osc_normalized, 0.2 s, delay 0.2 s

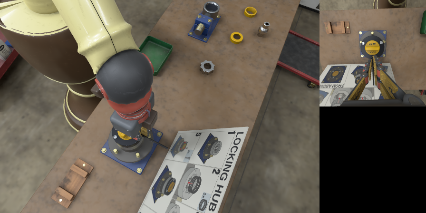R 527 -351 181, 0 -1 -100, 12 99 -1, 4. Camera 629 -487 726, -13 38 -91, 94 35 1

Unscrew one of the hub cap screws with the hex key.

[-0.012, 0.007, 0.000, -0.007, 0.000, 0.697, 1.00]
